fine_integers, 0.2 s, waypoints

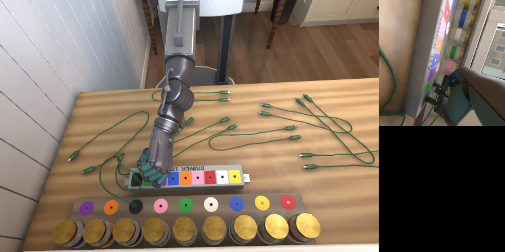R 834 -33 67, 48 -73 -48, 83 55 1, 0, tips 18 37 103, 19 59 104, 7 32 70, -8 28 64, -17 31 56. Base. Camera 1004 143 582, -55 -11 -83, -13 99 -5
83447,-3264,6706,10148,18751,-5892,0,1805,3693,10306,1880,5884,10364,714,3240,7024,-769,2832,6369,-1726,3065,5627,0,0,0

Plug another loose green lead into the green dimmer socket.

83565,-3352,6051,9978,18561,-6032,0,1811,4194,9903,2032,5016,9872,712,3247,7050,-794,2845,6245,-1608,3078,5646,10,17,1
